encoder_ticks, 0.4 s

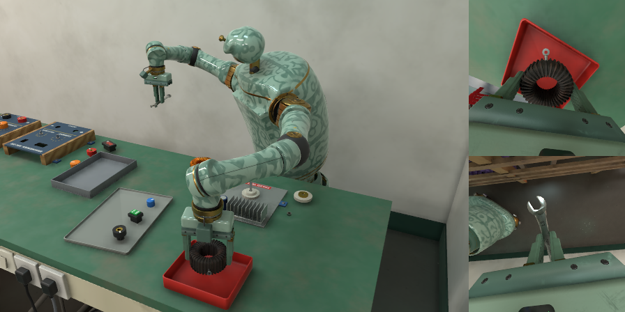R joints 136 73 -92 117 -123 130 -52, 500 -353 131, 0 0 -100, 77 -63 0, 13. L joints 124 65 -94 48 -128 117 3, 596 620 67, 1 -1 -100, -86 51 -1, 87. Torso joints 73. Base. Camera 806 1307 694, -33 -83 -45, -93 37 0
3594,2877,1001,3377,648,3523,1455,13,3459,2786,976,2598,588,3380,2084,87,73,0,0,2048

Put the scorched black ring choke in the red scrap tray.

3595,2879,1001,3378,648,3523,1455,0,3391,2800,1003,2623,625,3312,2133,77,73,0,0,2048
